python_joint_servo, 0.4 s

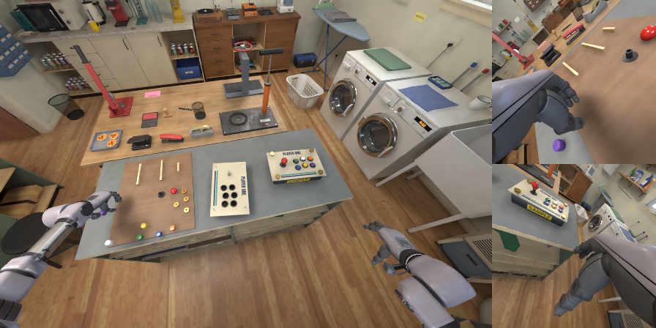R joints -30 65 126 28 -50 44, 399 -420 194, 0 0 -100, 100 0 0, 96, tips 15 -12 123, 26 105 124, 5 106 125, -16 106 122, -40 102 103. L joints -16 61 71 75 -30 -13, 364 695 67, 0 -1 -100, -98 -19 0, 30, tips 15 -24 124, 22 -69 125, 5 -69 125, -11 -40 66, -27 -38 59. Torso joints 775. Base. Head 11 57. Camera 228 14 855, 53 11 -84, 20 -98 0
right.servo_j([-0.517, 1.134, 2.206, 0.487, -0.877, 0.774])
right.gripper.move(0.096)
right.move_thumb(0.015, -0.012, 0.123)
right.move_index(0.026, 0.105, 0.124)
right.move_middle(0.005, 0.106, 0.125)
right.move_ring(-0.016, 0.106, 0.122)
right.move_little(-0.040, 0.102, 0.103)
left.servo_j([-0.271, 1.057, 1.247, 1.317, -0.517, -0.225])
left.gripper.move(0.030)
left.move_thumb(0.015, -0.024, 0.124)
left.move_index(0.022, -0.069, 0.125)
left.move_middle(0.005, -0.069, 0.125)
left.move_ring(-0.011, -0.040, 0.066)
left.move_little(-0.027, -0.038, 0.059)
torso.move(0.775)
base.move(0.000, 0.000, 0.000)
head.move(0.200, 0.999)

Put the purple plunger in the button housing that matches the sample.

right.servo_j([-0.517, 1.134, 2.207, 0.486, -0.878, 0.774])
left.servo_j([-0.136, 1.046, 0.941, 1.455, -0.532, -0.367])
left.move_index(0.022, -0.069, 0.126)
head.move(0.197, 1.000)
